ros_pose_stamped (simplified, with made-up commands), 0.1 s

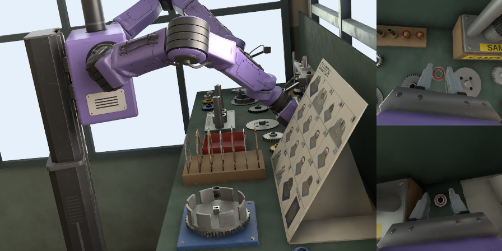R 608 -311 867, 68 -18 -71, -26 -97 0, 48. L 590 36 893, 49 -22 -84, -41 -91 0, 34. Base. Camera 85 -1526 1341, 13 94 -30, 98 -17 -13
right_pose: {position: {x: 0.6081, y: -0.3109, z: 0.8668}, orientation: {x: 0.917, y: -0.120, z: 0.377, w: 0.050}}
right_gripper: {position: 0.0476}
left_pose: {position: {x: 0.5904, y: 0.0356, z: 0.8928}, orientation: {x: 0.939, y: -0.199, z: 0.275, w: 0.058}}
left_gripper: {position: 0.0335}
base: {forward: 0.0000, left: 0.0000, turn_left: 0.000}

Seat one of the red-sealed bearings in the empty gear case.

right_pose: {position: {x: 0.6079, y: -0.3107, z: 0.8669}, orientation: {x: 0.917, y: -0.120, z: 0.378, w: 0.050}}
left_pose: {position: {x: 0.5189, y: 0.0584, z: 0.9037}, orientation: {x: 0.946, y: -0.171, z: 0.273, w: 0.048}}
left_gripper: {position: 0.0000}
